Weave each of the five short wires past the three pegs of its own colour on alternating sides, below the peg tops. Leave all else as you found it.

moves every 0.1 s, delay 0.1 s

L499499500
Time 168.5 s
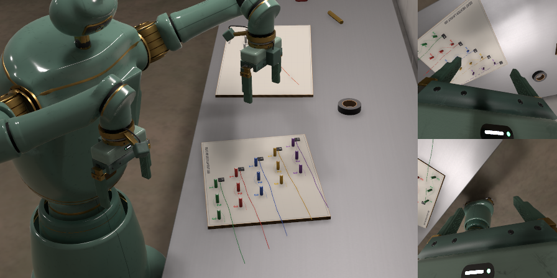C533 R444713539500600500437500422110e374676526 L520711632500600499562500578110e518675702

hold
R499499501 L500500499500502500500
R499499501 L500500498500505500500
L500499496500508500500
L500499494500512500500e500498493
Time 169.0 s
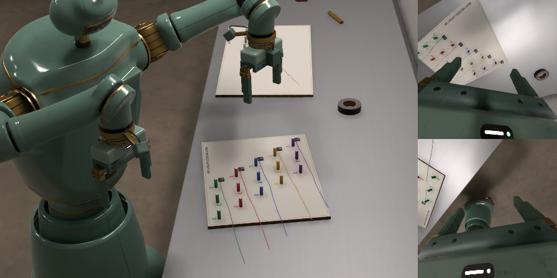C533 R444713539500600500437500422110e374676526 L520711631500600500566500575110e518675702

L500499491500515500500e500498492
L501499490500518500500e500498490
L501500488501521500500e500498487
L501500486501525500500e500498484
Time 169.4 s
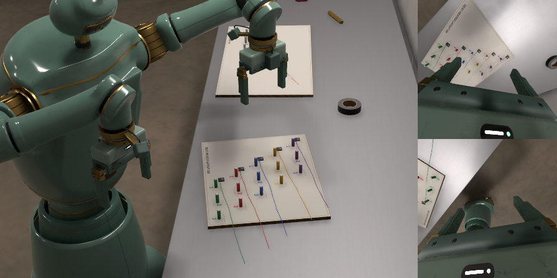C533 R444713539500600500437500422110e374676526 L520711627500600500582500558110e518675698

L500500484500528500500e500499483
L500501483500530501500e499498483
L499501482500532501500e499499481
L498501480500534501500e498498479
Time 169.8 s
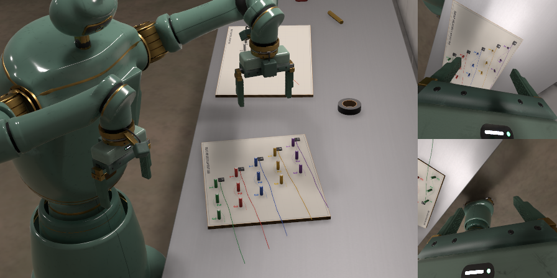C533 R444713539500600500437500422110e374676526 L521711620499600501598501520110e518674691

L498501479500537500500e497497476
L498502478500538500500e497499476
L497503477500540501500e497501476
L496503476500541502500e495500475
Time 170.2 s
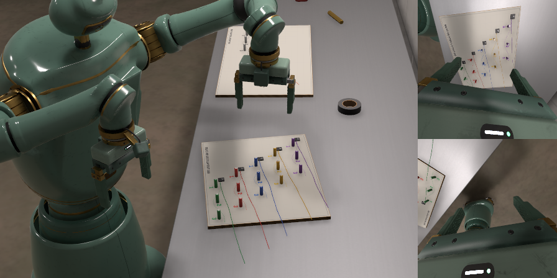C533 R444713539500600500437500422110e374676526 L520712611499600503594502466110e516673682

L495503476500542502500e494500474
L494503476500543501500e493501475
L493505477500543501500e493502475
L493505477499543502500e492501477
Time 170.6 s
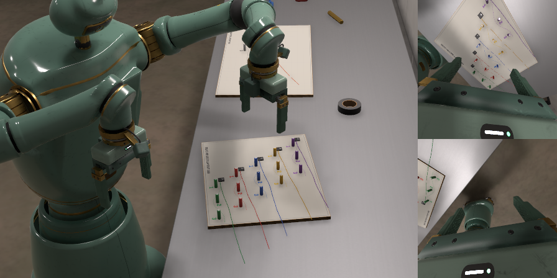C533 R444713539500600500437500422110e374676526 L518714600499600504557504418110e514674671

L492506477499543502500e492503477
L492504477499543502500e491504477
L490506478500542502500e490505477
L491506479500541502500e489503478
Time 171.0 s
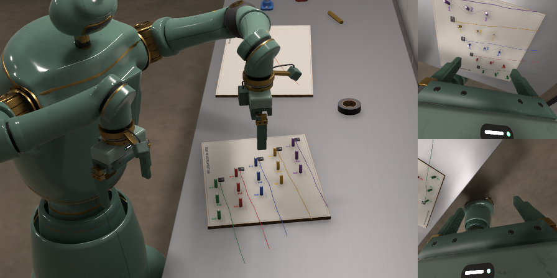C533 R444713539500600500437500422110e374676526 L514717591498600505498505400110e510675660

L490505480499539502500e489502480
L489505482499537502500e490504482
L490506483499536502500e491506483
L491506484499534502500e490503483
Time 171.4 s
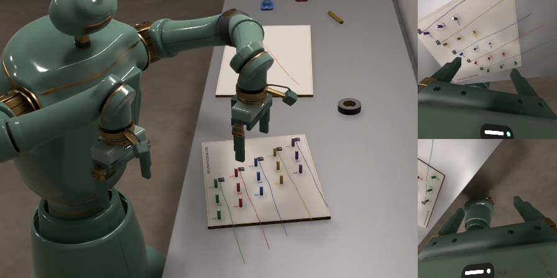C533 R444713539500600500437500422110e374676526 L510719582498600506445504417110e505676651

L490505485499531502500e490503486
L490504487500528502500e490505487
L491504488500526501500e491505489
L492504490499523501500e493502491
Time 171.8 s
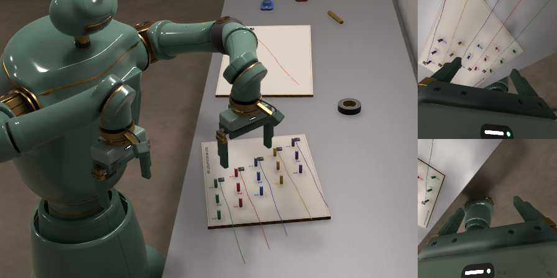C533 R444713539500600500437500422110e374676526 L506722576498600507414502449110e501678645

L493503492499520501500e493500491
L494502493500516501500
L495501494500513501500
L496501496499510501500
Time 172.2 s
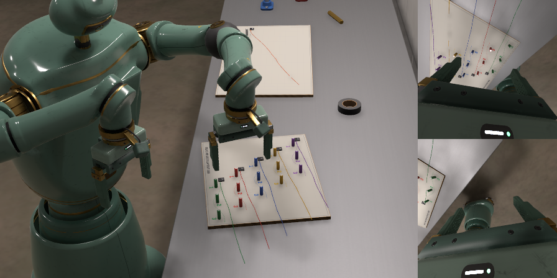C533 R444713539500600500437500422110e374676526 L503723573499600507403501475110e497679641

L497501498499506500500
L498500499500503500500
hold
hold
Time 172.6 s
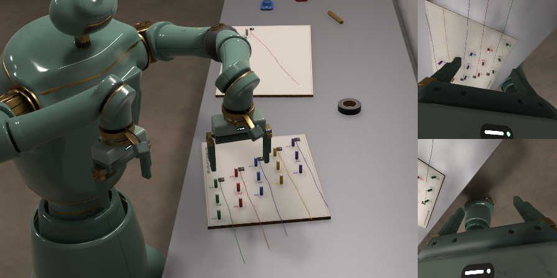C533 R444713539500600500437500422110e374676526 L503724572499600507402500483110e497680639

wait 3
L499499501
hold
hold
L500499501
hold
hold
R493502506497500497500 L497505492498500500500
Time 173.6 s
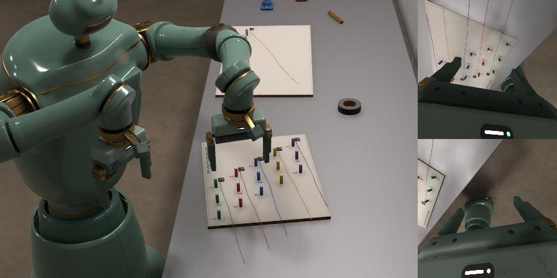C533 R444713539500600500437500422110e374676526 L503723572499600507402500482110e497680639

R486505511495500493500 L495512483495500499500
R477508517492500490500 L492519474493500498500e492512488
R474510520491500488500 L491523469492499498500e488513485
R477509519492500489500 L493521471492500498500
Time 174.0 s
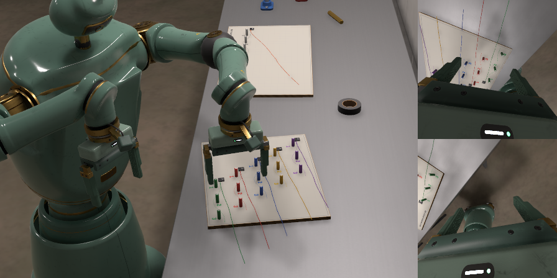C533 R437716545511599491437500422110e367678525 L500729564500600500402500482110e494683636

R483506514494500492500 L495515478494500499500
R491503508 L497508488496500499500
R497501503499500499500
hold
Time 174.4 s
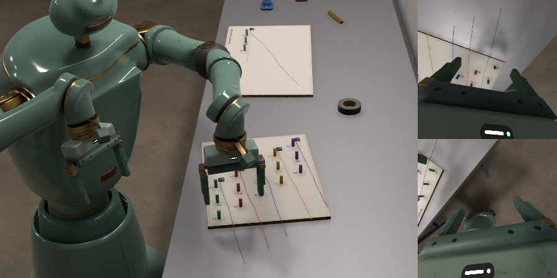C533 R431718549520597484437500422110e358681525 L498735556501600494402500482110e490688631

hold
R499499501
hold
R499498501 L500498501
Re501502500 L500497501e503500501
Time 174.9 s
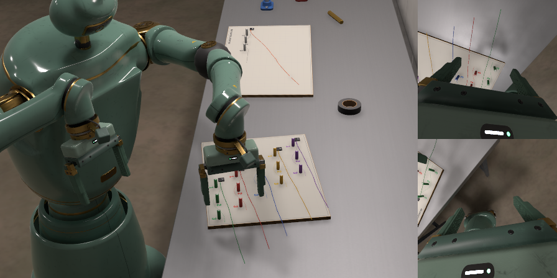C533 R431718549520597484437500422110e357681525 L498735556502600493402500482110e490688632

Re503505499 Le505503500
Re504508498 Le507506500
Re504508498 L500499500e508506500
Re504508499 Le507507499
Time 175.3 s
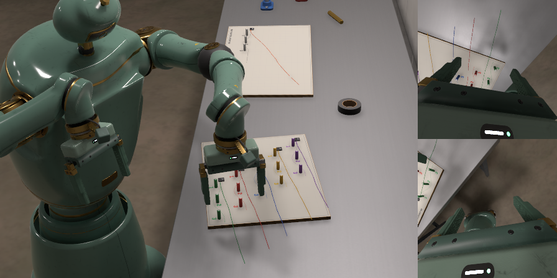C533 R431718549520597484437500422110e358683525 L498735556502600493402500482110e492689632

R500500500e503506499 L500500500e505506499
Re502503499 Le503503499
hold
hold
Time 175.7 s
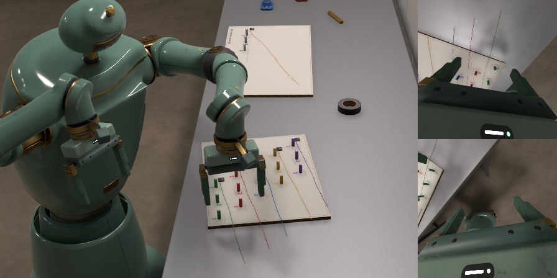C533 R431718549520597484437500422110e359686524 L499735556502600493402500482110e495691632

hold
hold
hold
L496508504500500500460
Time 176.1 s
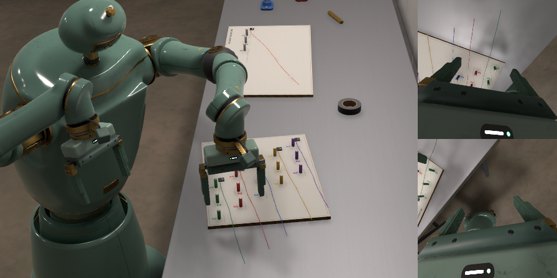C533 R431718549520597484437500422110e359686524 L499735556502600493402500482110e495691632

L493517507500500500460
L494526508500500501460
L496530506500500501460
L497528504500500500460
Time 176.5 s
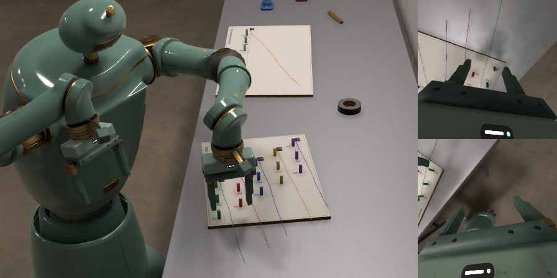C533 R431718549520597484437500422110e359686524 L497743558501600493402500482055e499694634

L498523502500500500474
L499516501
L500510500
L500505500
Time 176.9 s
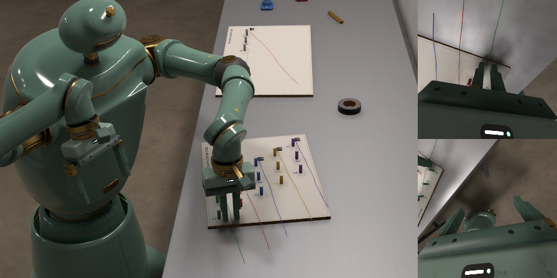C533 R431718549520597484437500422110e359686524 L496752559501600493402500482015e501700635

hold
L500501501
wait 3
L499501501500500500485
hold
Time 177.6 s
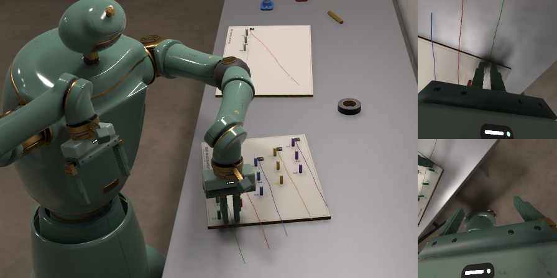C533 R431718549520597484437500422110e359686524 L496753559501600493402500482015e501701635

hold
hold
L499500501
L499493502
L498485503e499488502
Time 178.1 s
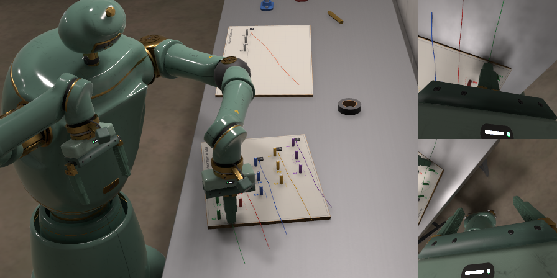C533 R431719549520597484437500422110e359686524 L496753559501600493402500482000e502701635

L496475505
L495470507
L494469510
L493470512
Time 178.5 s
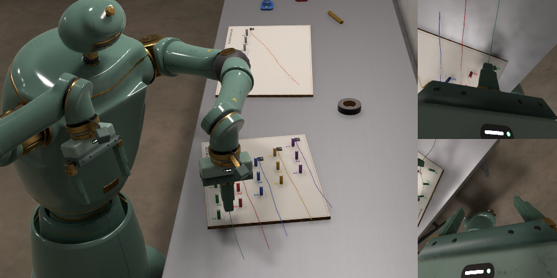C533 R431718549520597484437500422110e359686524 L495744561501600493402500482000e502695637

L493475511
L494482509
L497491506
hold
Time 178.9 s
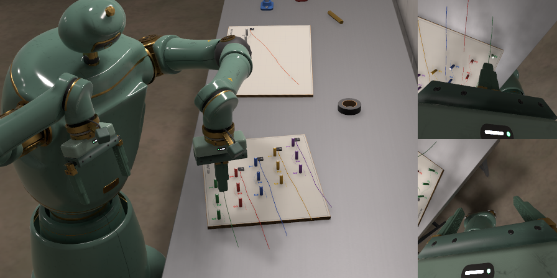C533 R431718549520597484437500422110e359686524 L492734565501600493402500482000e503688640

hold
L499500500
hold
hold
L490500502500502500500
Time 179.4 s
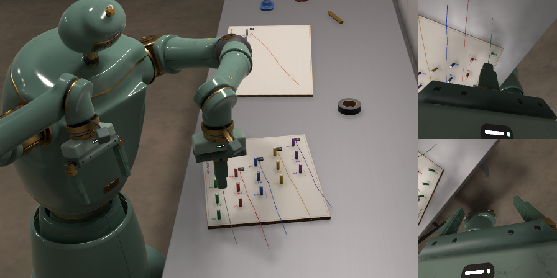C533 R431718549520597484437500422110e359686524 L492733565501600493402500482000e503688641

L479500502500505500500
L470504501500506500500e495496497
L468510500500506500500
L479520495
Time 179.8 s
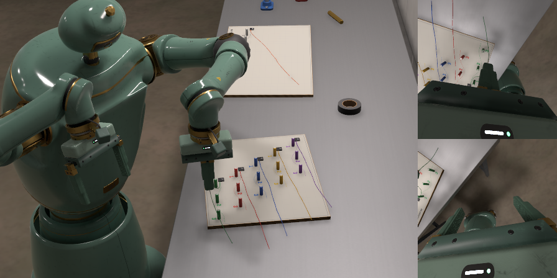C533 R431718549520597484437500422110e359686524 L483735566501600493401500489000e502687640

L494526489
L513521488500497500500
L526511491500494500500
L533504497500492500500
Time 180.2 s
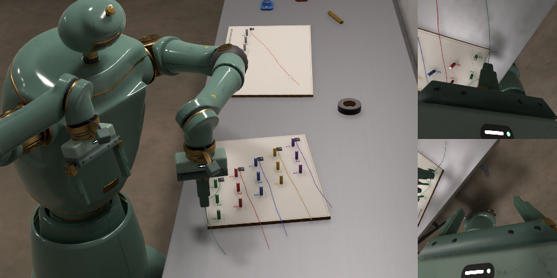C533 R431719549520597484437500422110e359686524 L483744562501600493401500488000e500692636

L532503502499492500500
L524509504499494500500
L516515503500496499500
L507518501
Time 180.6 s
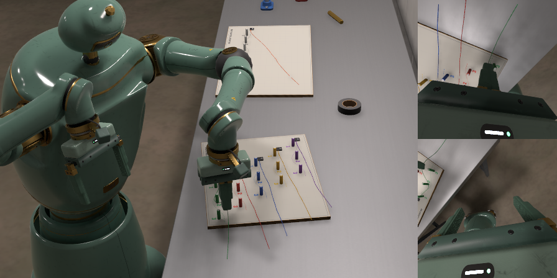C533 R431718549520597484437500422110e359686524 L495747562501600493402499478000e503696638

L502516500
L499510500
hold
hold
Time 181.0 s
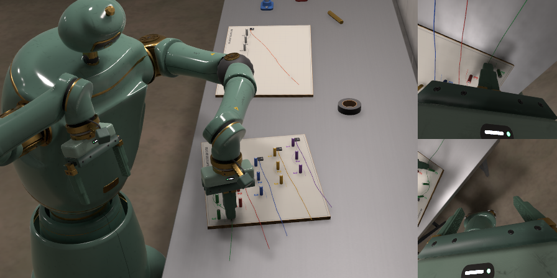C533 R431718549520597484437500422110e359686524 L496753562502600494403500477000e504699638

hold
L500499500500500500515
hold
hold
hold
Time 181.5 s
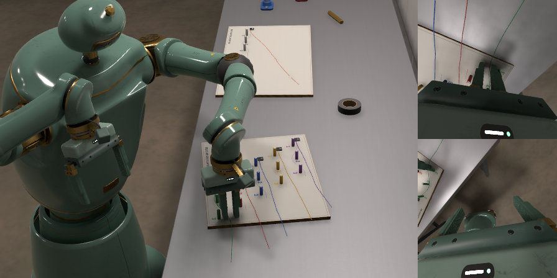C533 R431718549520597484437500422110e359686524 L496753562502600494403500477015e503699638

L500498501
L503490503e501492502
L506482506500501500500e503487506
L509480509499503500500
L510484511500505500500
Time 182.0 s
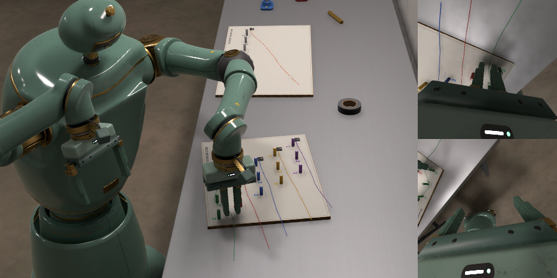C533 R431719549520597484437500422110e359686524 L497749563502600494403500478015e504697639

L507491508
hold
hold
L499499501
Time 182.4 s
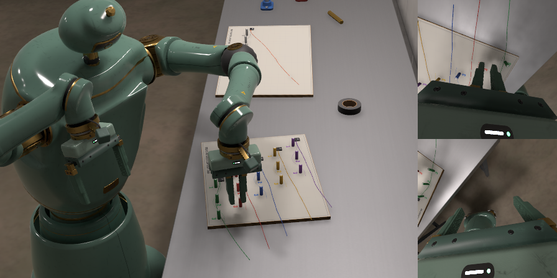C533 R431718549520597484437500422110e359686524 L500745566502600493402500482015e506695642

hold
L501499501
L507500501503500501500
L515502501506500502500
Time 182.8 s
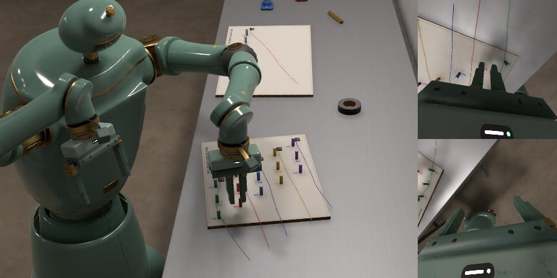C533 R431718549520597484437500422110e359686524 L501745566501600494402500482015e506695642

L521506501508500502500
L523510502509500502500
L515513502506501501500
L506514501
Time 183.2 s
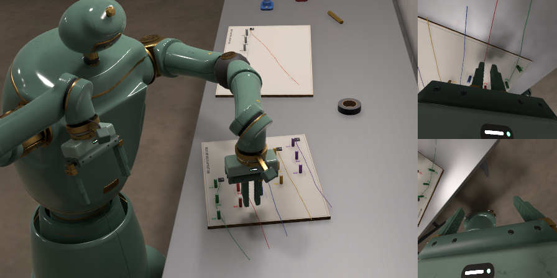C533 R431719549520597484437500422110e359686524 L509748566498600506402499482015e502698636

L501513501501500499500
L500511501
hold
L500502500
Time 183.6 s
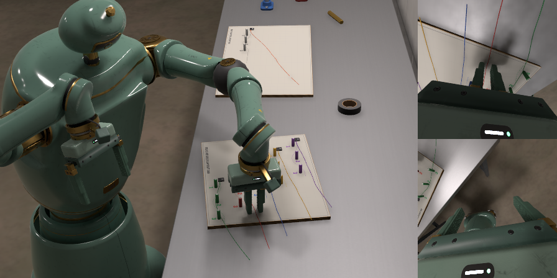C533 R431718549520597484437500422110e359686524 L510753566499600507402500482015e501701635

hold
hold
L500501500
L500501500500500500485
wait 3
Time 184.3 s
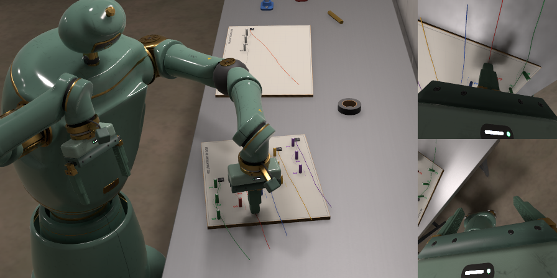C533 R431719549520597484437500422110e359686524 L510753566499600507402500482000e501701634

L499499501
L499492502
L498482503
L495472505
L493466508e501477508
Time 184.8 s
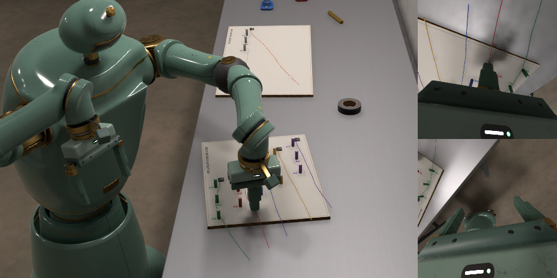C533 R431719549520597484437500422110e359686524 L510750567499600507402500482000e501700635

L492465511e502473511
L491467513e503476512
L491473513
L493480510
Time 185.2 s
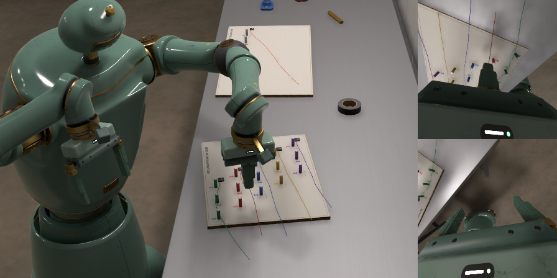C533 R431718549520597484437500422110e359686524 L506736571499600507402500482000e502690639

L496489506
hold
hold
hold
